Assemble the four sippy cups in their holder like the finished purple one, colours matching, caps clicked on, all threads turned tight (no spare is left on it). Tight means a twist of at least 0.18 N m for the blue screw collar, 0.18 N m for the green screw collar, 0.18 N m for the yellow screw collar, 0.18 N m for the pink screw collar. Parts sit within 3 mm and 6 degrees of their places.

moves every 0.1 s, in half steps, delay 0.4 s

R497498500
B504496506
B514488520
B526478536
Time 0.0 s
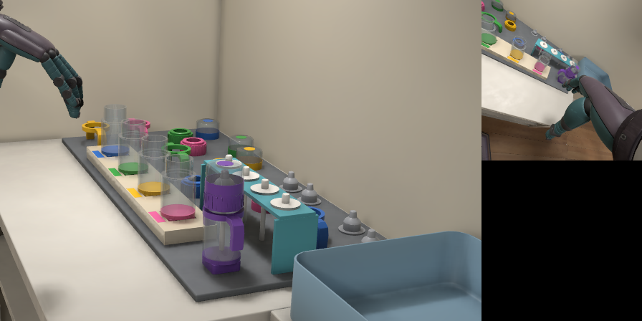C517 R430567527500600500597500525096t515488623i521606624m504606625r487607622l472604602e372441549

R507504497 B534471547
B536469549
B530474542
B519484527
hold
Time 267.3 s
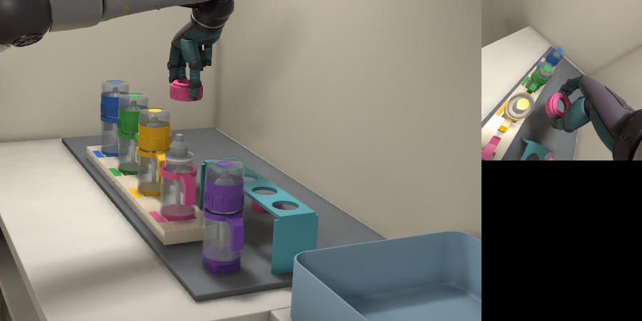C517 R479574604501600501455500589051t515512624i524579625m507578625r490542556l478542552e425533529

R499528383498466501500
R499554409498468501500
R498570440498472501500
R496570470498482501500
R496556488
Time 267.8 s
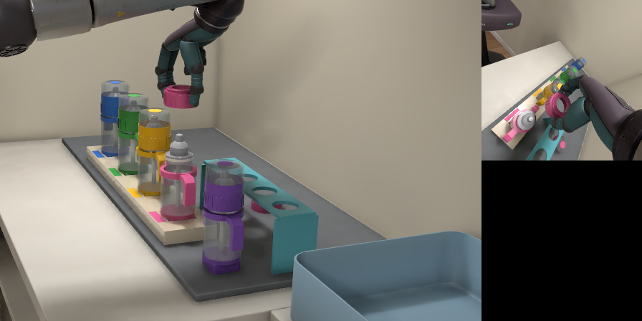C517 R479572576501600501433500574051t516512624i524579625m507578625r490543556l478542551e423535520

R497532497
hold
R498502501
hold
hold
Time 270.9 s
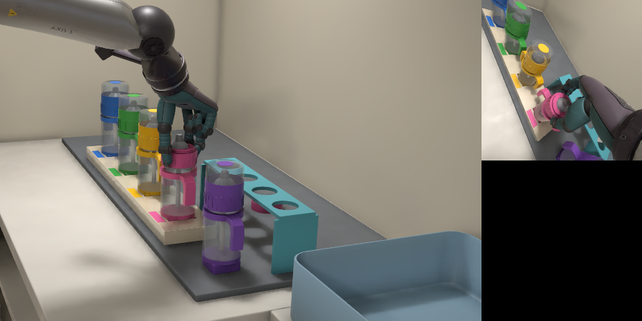C517 R480593565499600500558501581051t515512624i524579625m507579625r490543556l478542551e394519500

R494500499499582498500e477464634
R494500499500580500500
R494500499500584500500t504518498l500500499
R496500498499588498500
R496500498497598500500
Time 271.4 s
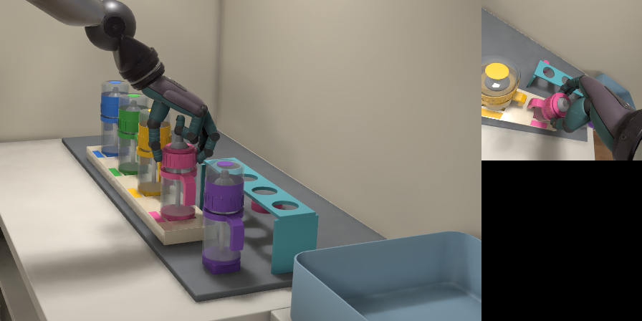C517 R480593565499600500599501516051t515513624i524579625m507579625r490543556l478542551e382495534

R497500500497610500500
R496500501497620500500
R497500503497624500500e573536552
R497500503498624501500t500518498
R498500501500626500500
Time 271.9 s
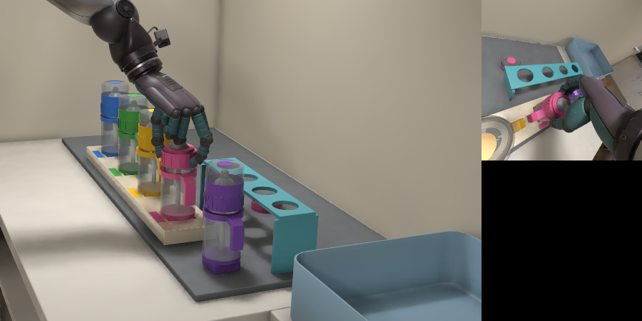C517 R480593564500600501587501450051t517513624i524579625m507579625r490543556l478542551e382493554

R497500503500626500500
R497500503498626501500
R497500503498616501500
R497500503498598501500e566558506
R498500501500570500500
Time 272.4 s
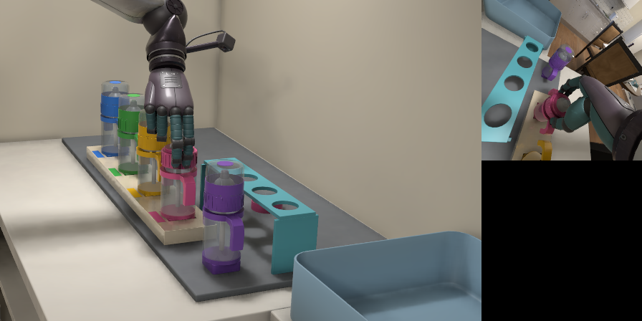C517 R480593565501600501509501400051t515512624i524579625m507578625r490543556l478542551e397501565

R498500501501538502500
hold
hold
hold
Rt501509499i499495499m500495499
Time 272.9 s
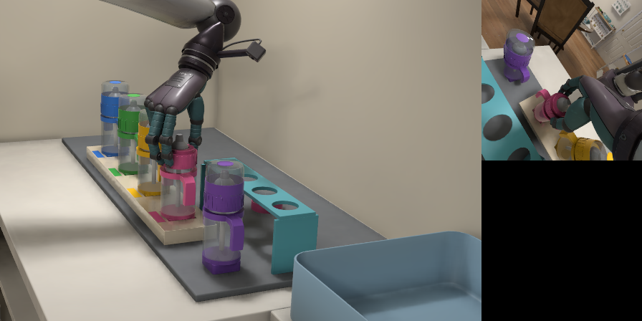C517 R479593565501600500438500422051t515512624i524579625m507578625r490543556l478542551e412514570

R497500500500498500500t499500500i500499500m500499500
Rt500498500i500502500m500502500
R497498500500494500500t500496500i500504500m500504500
R499498498500474500500t500492500i500509500m500510500r500499502l500499501
R499498498500446500500t500493500i500509500m500509500r500497504l501498505
R499498498500414500500t500497500i500505500m500506500r500499505l500499504
R499498498500392500500r500499503l501498504
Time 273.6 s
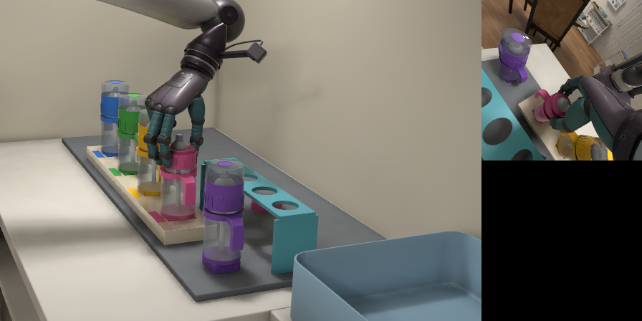C517 R479593565500600500436500423055t515510624i524580625m507580625r490543556l478542551e413515569

R499498498500380500500r500501504l501499504
R497498497500376500500l501499504e417440461
R499498498500376500500r500501503l500501503
R499498498500376497500r500500502l500500502
R499498498500376497500l500500501
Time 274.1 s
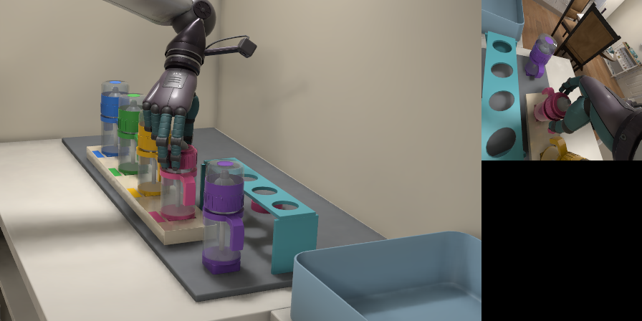C517 R479593565500600500487500401069t515505624i524589625m507589625r490541561l478539555e405507569

R499498498502376499500
R499498498500386500500r500499501
R500498497502400499500
R500498497502410499500
R500498497502416499500r500499501e497504413
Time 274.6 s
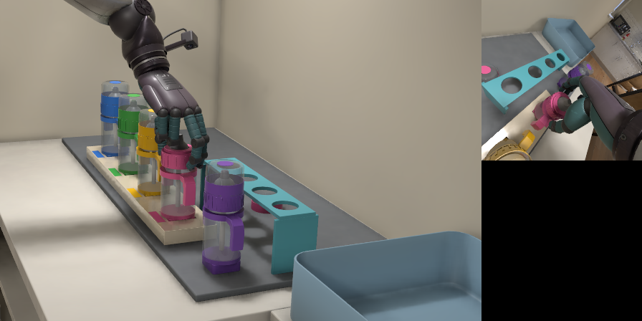C517 R479593565499600500574500433069t515505624i524589625m507589625r490542565l479539559e387496559

R502498496502422499500
R502498496502424499500
R500498497503416500500
R500496497503406500500e535578326
R500494497504396499500
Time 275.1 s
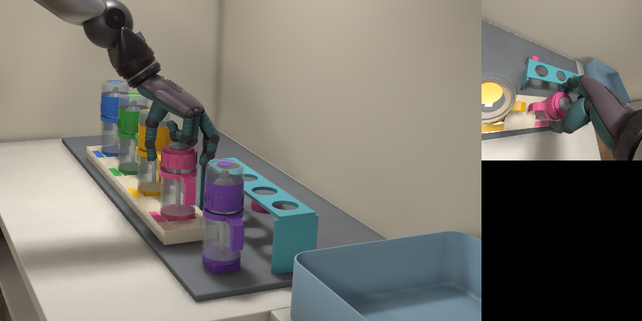C517 R479594565499600499600501503069t515505624i524589625m507589625r490540566l479539559e380493546

R500492497504386499500
R500494497504378499500
R500498497503376500500
R499500498501376502500
R498500501501374502500
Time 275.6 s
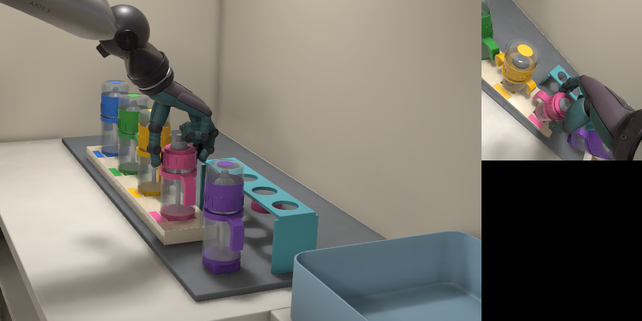C517 R480594565500600498574501568069t515505624i524589625m507589625r490540566l479539559e387505514

R497500503501374502500
R496500501500374503500
R496500501498384501500e592556580
R496500501498400501500
R496500501500430503500
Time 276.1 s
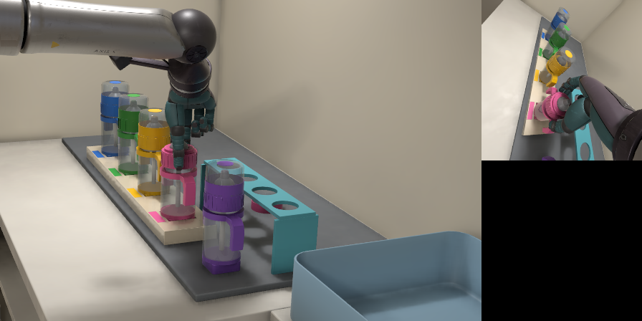C517 R480593565501600500486500599069t515505624i524589625m507589625r490540566l479539559e406533498

R496498501497462503500
hold
hold
R497500500
R497500500500500500500
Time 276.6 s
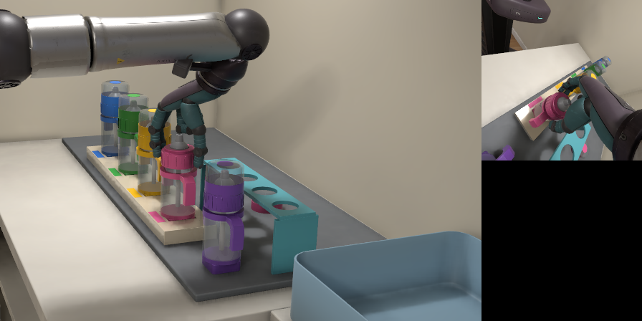C517 R480593565501600501421500562069t515505624i524589625m507589625r490540566l479539559e424545512

hold
R498498501500502500500t500505500i500495500m500495500
R498498501500506500500
R498498501500508500500t500505500i500495500m500495500
Rt500505500i500495500m500495500
Rt500505500i500495500m500495500
R497500500i500495500m500495500
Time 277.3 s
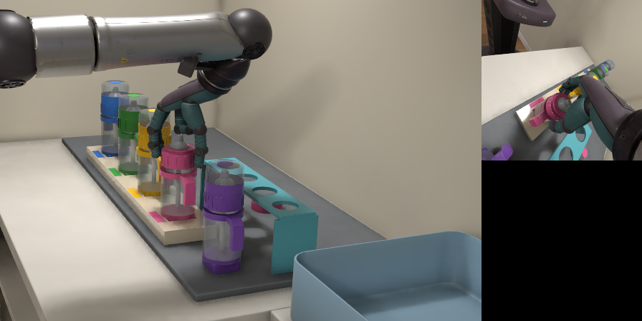C517 R480593565500600500420500559068t515506624i524588625m507588625r490540566l479539559e425545514

Rt500499500i500495500m500495500
Rt500503500i499498500m500498500
R497498500500514500500t500511499i499496500m500496499r500501498l500501498
R499500498500540500500t501519498i499494499m500494498r500500497l501500497
R499500498500572500500t501519498i499492499m499493498l501501497
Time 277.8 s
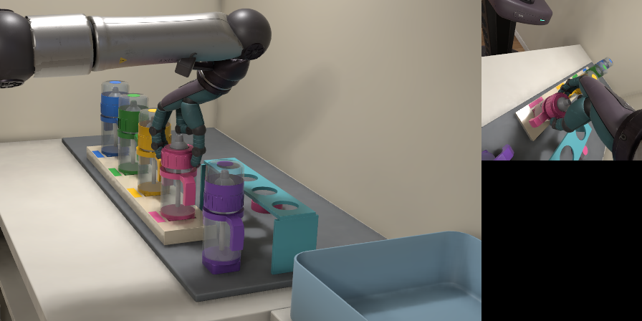C517 R480593565500600500422500562054t515511624i524580625m507580626r490540566l479539559e424545514

R499498498500600500500t502519498i499490499m499491498r500500497l501501497e429466424
R497498500500618500500r500500497l501500498
R497498500502626499500l500500498
R497498500502630499500r500500497l500500498
R499498498500630497500
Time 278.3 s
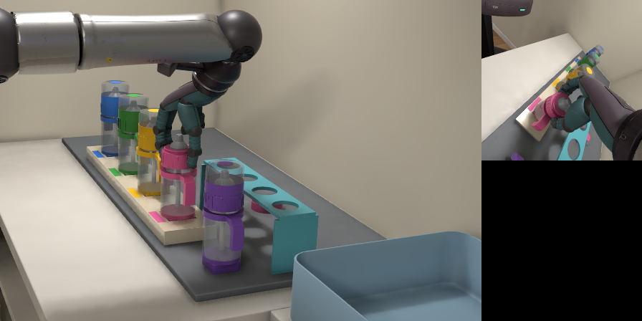C517 R480593565500600500443500582052t514513624i524579625m506579625r490540563l479540556e421543509

R497498500500630497500r500500497l500501498e399376535
R497500500499628498500
R497500500502620499500r499501498l500501498
R496500498500606497500
R496500498499592498500
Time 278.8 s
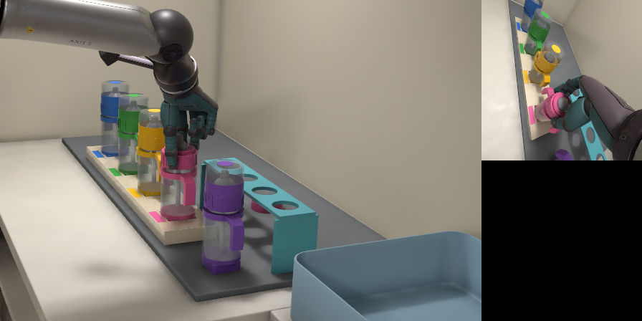C517 R480593565499600499536501593051t515513624i524579625m506579625r491540559l479540553e399526498

R496500498499584498500r500501499l500501499
R496498498499580498500e475458635
R496498498499578498500
R496498498500578500500r500502499
R496498498500586500500
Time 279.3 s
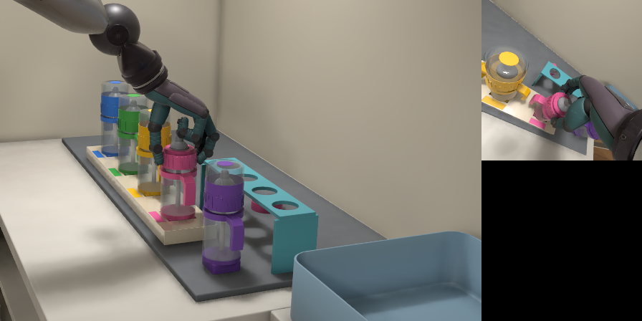C517 R480594565499600500594501534051t514513624i524579625m506579625r490541557l478541551e384499524

R496498498497596500500
R497498500497606500500
R497498500497616500500
R497498500497624500500
R497498500497628500500
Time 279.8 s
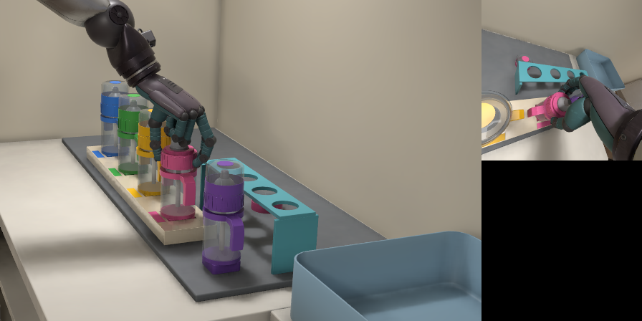C517 R480594565499600502596501472051t515513625i524580626m506579625r490543556l478542551e381493549

R497498500498630501500e586554549
R497498500498630501500
R497498500498618501500
R496498501498600501500
R497498500501572502500
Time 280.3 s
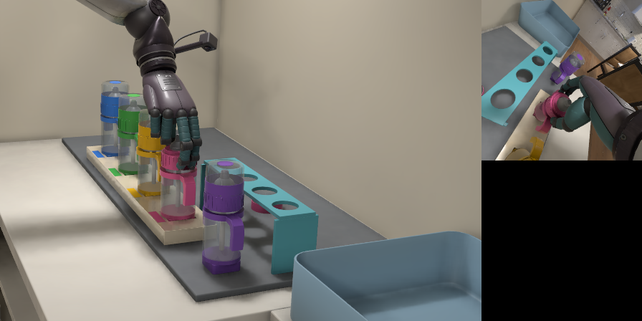C517 R480594565501600501535500406051t515513625i524579626m506579625r490543556l478542551e392498563

R497498500501540502500
hold
hold
hold
R497498500500498500500t500509499i499495499m500496499
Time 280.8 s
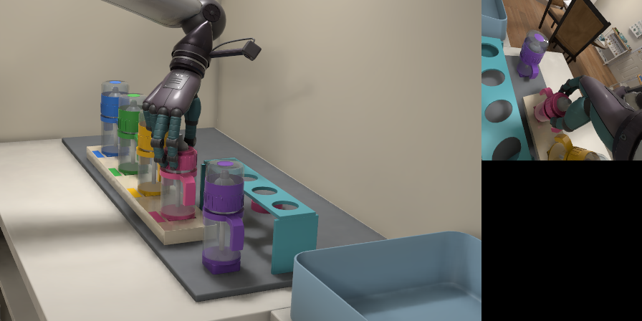C517 R479594565500600500458500409051t515513625i524579626m506579625r490543556l478542551e408510570

Rt499500500i500500501m500500501
R497498500500498500500t500498500i500502500m500502500
R499498498500494500500t500496500i500504500m500504500
R499498498500472500500t500492499i500509499m500509499r500499502l500499501
R499498498500444500500t499493500i500508500r500497503l501497503e467470488
R499498498500412500500t499496500i500505500r500499505l500499504
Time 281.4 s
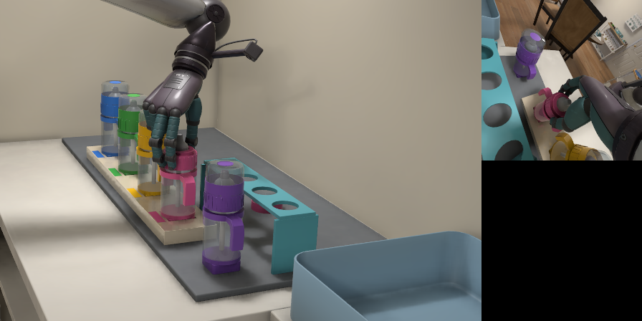C517 R479594565500600500456500410054t516512625i524580626m506580626r490543556l478542551e409511570

R499498496500388500500r500499503l501498505
R499498498500376500500t500501500i500499500r500501505l500499506
R499498498500372500500r500499505
R499500498500370497500r500499505l500500503
R499500498500372497500
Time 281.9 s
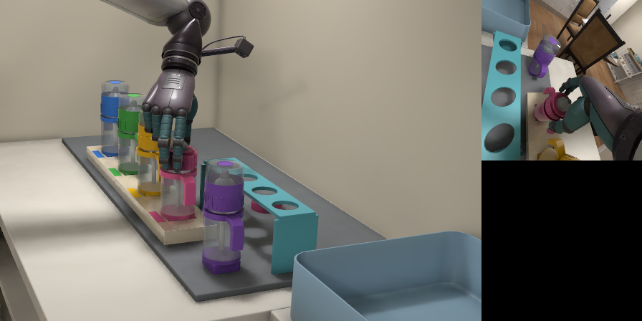C517 R479594565500600500493500400070t515504624i524589626m506589625r490541560l478540554e404507569

R497498500502382499500e444472440
R500498500500394500500
R500498497502404499500
R500498497502412499500
R500498497502420499500
